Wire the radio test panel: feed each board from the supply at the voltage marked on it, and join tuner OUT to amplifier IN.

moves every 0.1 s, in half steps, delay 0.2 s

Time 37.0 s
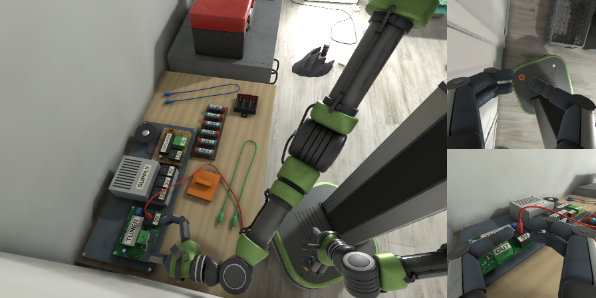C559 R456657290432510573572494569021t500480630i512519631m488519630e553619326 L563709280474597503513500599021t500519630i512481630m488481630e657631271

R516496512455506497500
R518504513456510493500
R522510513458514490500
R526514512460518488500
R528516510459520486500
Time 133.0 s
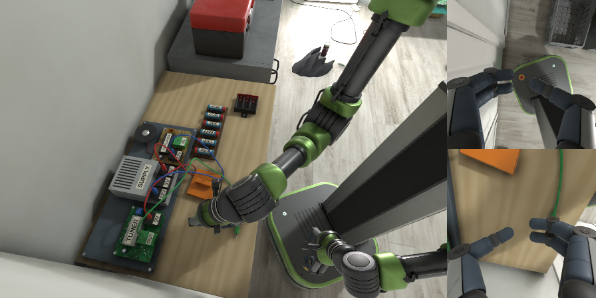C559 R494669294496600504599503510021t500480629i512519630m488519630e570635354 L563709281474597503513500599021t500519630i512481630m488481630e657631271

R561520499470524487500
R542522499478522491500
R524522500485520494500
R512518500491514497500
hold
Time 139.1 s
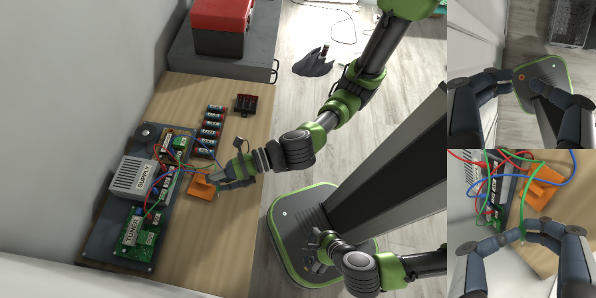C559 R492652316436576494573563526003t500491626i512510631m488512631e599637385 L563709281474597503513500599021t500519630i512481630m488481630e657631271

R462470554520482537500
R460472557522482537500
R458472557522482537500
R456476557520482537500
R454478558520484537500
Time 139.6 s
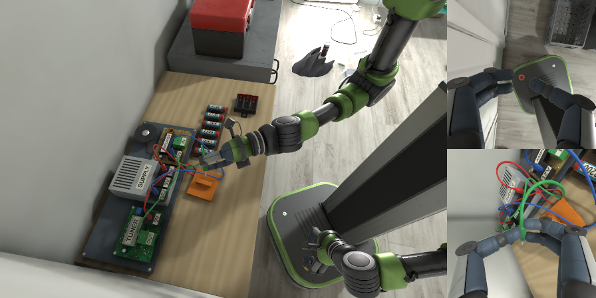C559 R483645328418557494548575546003t500491626i512510631m488512631e608634387 L563709281474597503513500599021t500519630i512481630m488481630e657631271

R452480558520484537500
R450480558522484539500
R450484558522484539500
R452488558524484537500
R454494556526484534500
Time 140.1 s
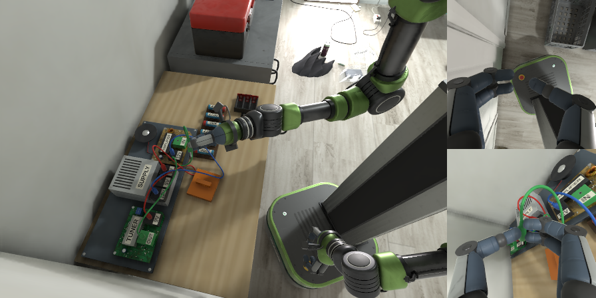C559 R473640341406533490520576562003t500491626i512510631m488512631e612634379 L563709281474597503513500599021t500519630i512481630m488481630e657631271

R456500555529484532500
R460506555531484528500
R466510554532482525500
R471514549534482521500
R479518546536480521500
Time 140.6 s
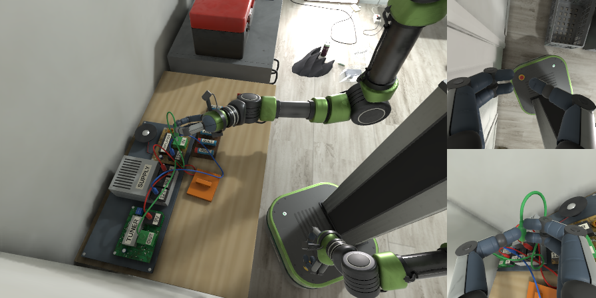C559 R462639353402511483494563578003t500491626i512510631m488512631e603637371 L563709281474597503513500599021t500519630i512481630m488481630e657631271

R484522539537480517500
R491524534539480514500
R494528527538480512500
R497532523538478512500
R500534516538478510500t500513492i500487492m500486492
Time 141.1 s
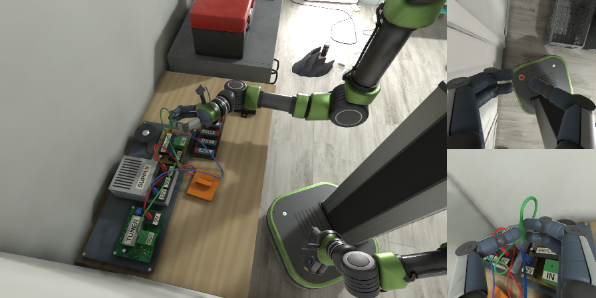C559 R458644362405504470474537589003t500491626i512510631m488512631e590638371 L563709281474597503513500599021t500519630i512481630m488481630e657631271

R502538512538476508500
R503540508537474504500
R503544504535472503500t500514491i500486491m500485491
R500540500531474501500t500516489i500484490m500483490
R500536498527476502500t500518487i500483489m500482488
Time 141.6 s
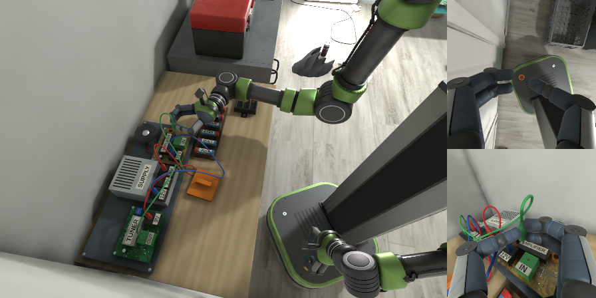C559 R458652364411508455456509589003t500491626i512510631m488512631e581638374 L563709281474597503513500599021t500519630i512481630m488481630e657631271

R499528496522480501500t500516488m500483489
R499522496516486500500t500513491i500486491m500485491
R501512496510492498500t500512492i500487492m500486491
R502504498504496499500
hold
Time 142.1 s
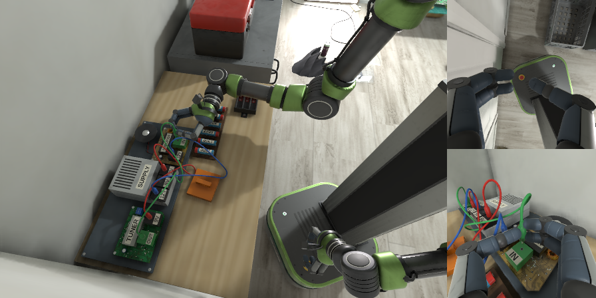C559 R458660363419516444442493581002t500491626i512510631m488512631e572637378 L563709281474597503513500599021t500519630i512481630m488481630e657631271

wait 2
R502502500
R504506499498500500500
R506510501496500503500
R506512501496502503500
R504510499496502503500
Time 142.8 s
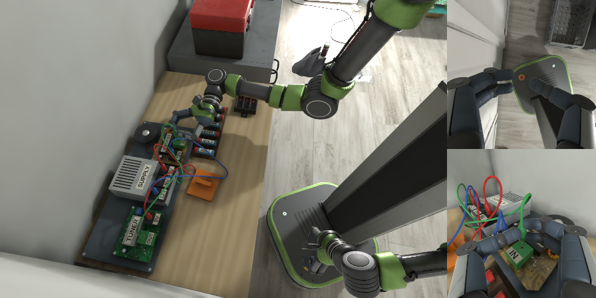C559 R458661363420516443441493581002t500491626i512510631m488512631e572637378 L563709281474597503513500599021t500519630i512481630m488481630e657631271

R502510498
R499508496
R497506496
R497506496
R500506498
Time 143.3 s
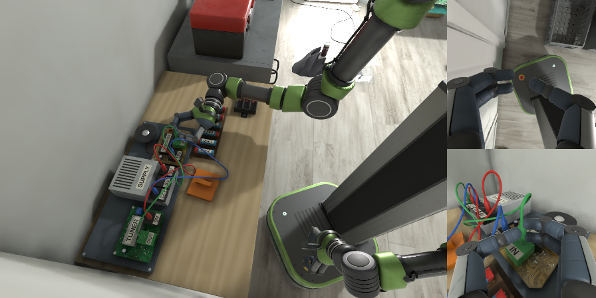C559 R458663363419514443442494581002t500491626i512510631m488512631e572637378 L563709281474597503513500599021t500519630i512481630m488481630e657631271

hold
R502504500
R502504500t500514491i500486491m500485491
Rt500516488i500484489m500483489
Rt500518487i500482488m500481488
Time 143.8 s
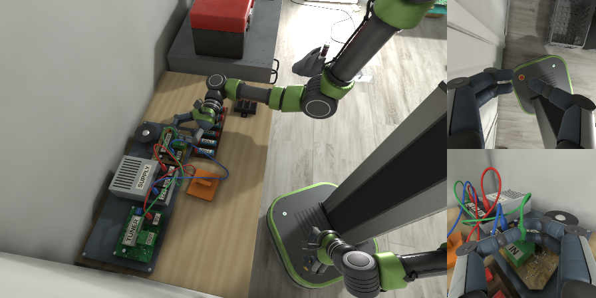C559 R458664363419514443442494581002t500491626i512510631m488512631e571637378 L563709281474597503513500599021t500519630i512481630m488481630e657631271

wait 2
R502504500t500518486m500481487
R502510500t500519485i500481487m500480487
R502516500
R502520500
R502520500
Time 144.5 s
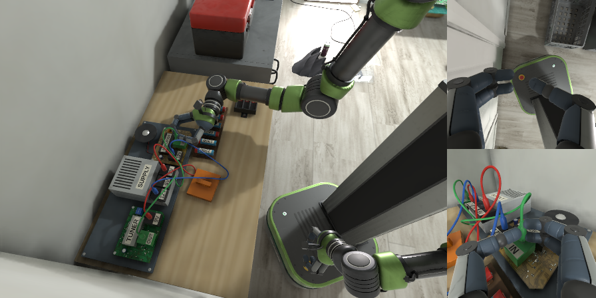C559 R458665363419514443442494581002t500492626i512510631m488512631e571637378 L563709281474597503513500599021t500519630i512481630m488481630e657631271

R502522500
R502524500
R502520500
R502520502
R502522502
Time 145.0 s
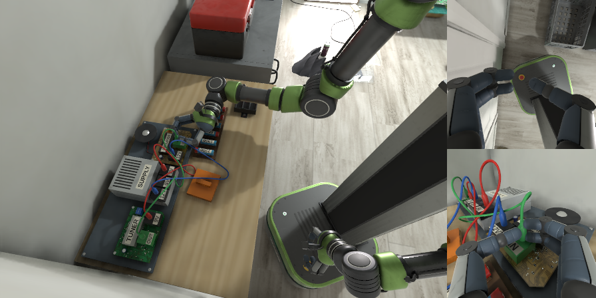C559 R458667363419513443442494581002t500492626i512511631m488512631e570637378 L563709281474597503513500599021t500519630i512481630m488481630e657631271

hold
R502524500
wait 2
R502510500
R502500500
R502498502
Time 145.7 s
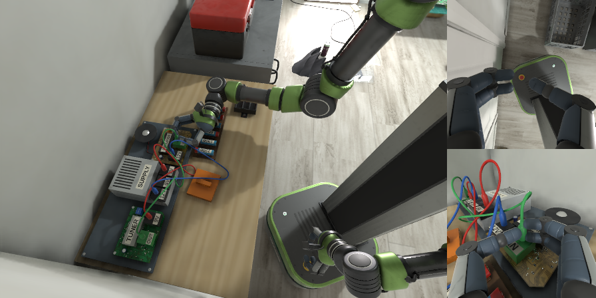C559 R458667363419513443442493581002t500492626i512511631m488512631e570636379 L564709281474597503513500599021t500519630i512481630m488481630e657631271

hold
hold
hold
R502496500
R502494500t500517487i500482488m500481488
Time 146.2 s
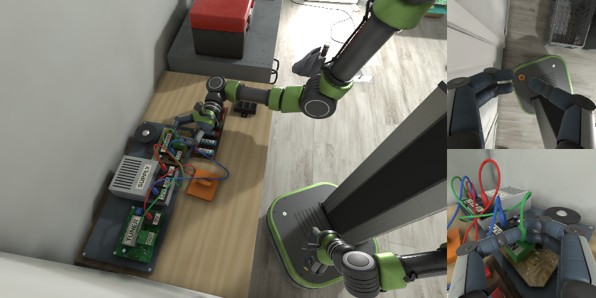C559 R458667363419514443442494581002t500492626i512511631m488512631e571637378 L563709281474597503513500599021t500519630i512481630m488481630e657631271

Ri500483488m500482488
hold
Rt500519485i500481487m500480486
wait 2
Rt500517487i500483488m500482488
R502496500t500507495i500493494m500491493
Rt500494502i500504498m500503498
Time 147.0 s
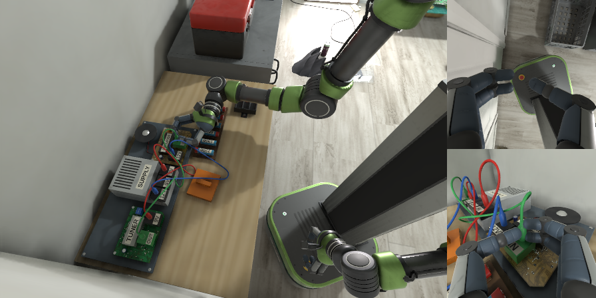C559 R458667363419514443442495581002t500492626i512510631m488512631e571637378 L563709281474597503513500599021t500519630i512481630m488481630e657631271

Rt500489503i500508499m500507499
Rt500488504i500509500m500508500
Rt500490503m500506501
Rt500497501i500503501m500502500
hold
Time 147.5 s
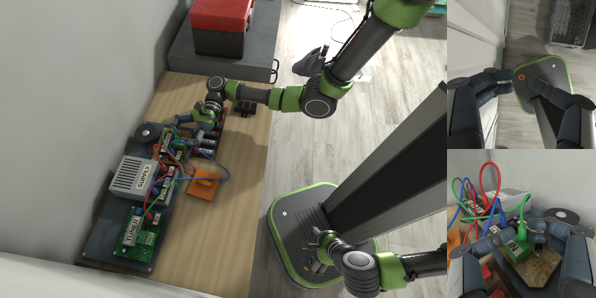C559 R458666363419514443442494581019t500481629i512517630m488518630e571637378 L563709281474597503513500599021t500519630i512481630m488481630e657631271

hold
R504500499t500501500i500499500
hold
R504500499
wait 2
R511498506
R520496513
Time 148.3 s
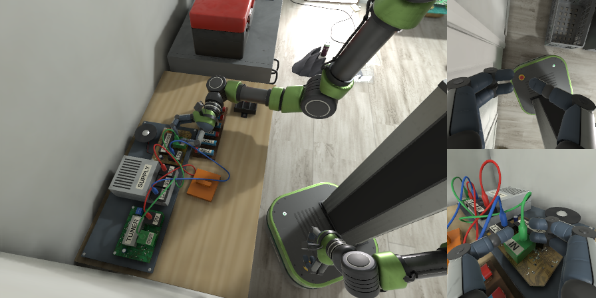C559 R458667363419514443442494581021t500480630i512518630m488519630e571637378 L563709281474597503513500599021t500519630i512481630m488481630e657631271

R532492523
R540486534
R547480555
R549472569
R545456570
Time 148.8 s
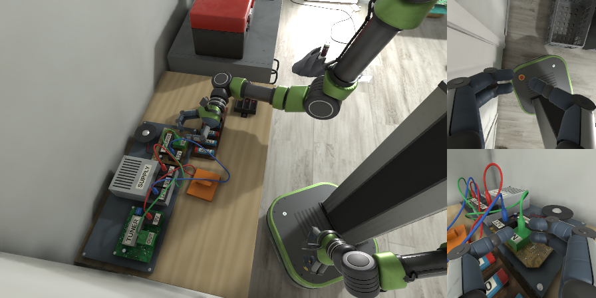C559 R463666368419514443442494581021t500480630i512518630m488519630e574637378 L563709281474597503513500599021t500519630i512481630m488481630e657631271

R537442557
R526430534
R517428516
R511438504
R508452501
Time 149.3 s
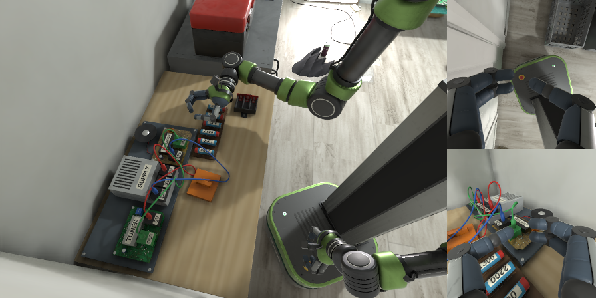C559 R471655380419514443442494581021t500480630i512518630m488519630e578638378 L563709281474597503513500599021t500519630i512481630m488481630e657631271

R504470499
hold
hold
hold
hold
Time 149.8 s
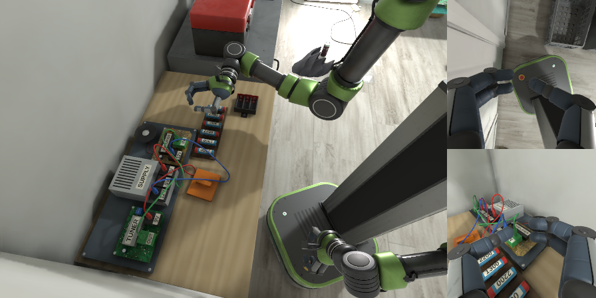C559 R472647380419514443442494581021t500480630i512518630m488519630e579638378 L563709281474597503513500599021t500519630i512481630m488481630e657631271

hold
hold
hold
hold
hold
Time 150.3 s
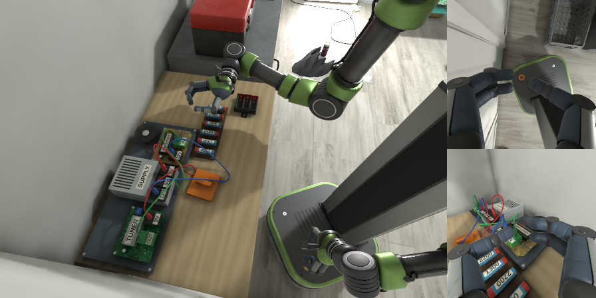C559 R472647380419514443442494581021t500480630i512518630m488519630e579638378 L563709281474597503513500599021t500519630i512481630m488481630e657631271

hold
hold
hold
hold
hold
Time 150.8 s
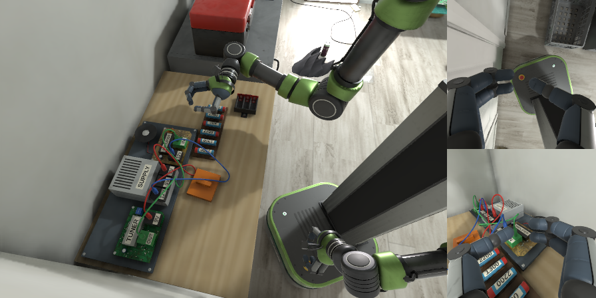C559 R472647380419514443442494581021t500480630i512518630m488519630e579638378 L563709281474597503513500599021t500519630i512481630m488481630e657631271

done
